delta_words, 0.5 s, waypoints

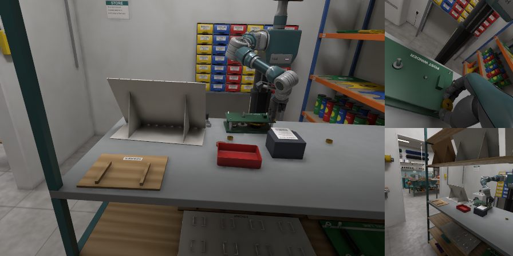R 394 374 1026, -1 100 -1, 24 1 97, 19, tips 18 31 124, 24 63 125, 6 66 125, -10 43 56, -22 42 51. Base. Camera 455, 1 39 92, 100 -2 0

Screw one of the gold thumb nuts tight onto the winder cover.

R right 1 down 1 near 1 cw 61 tipright 1 close 14t499509498i500498499m500492497r500500500l501499500 B500500501
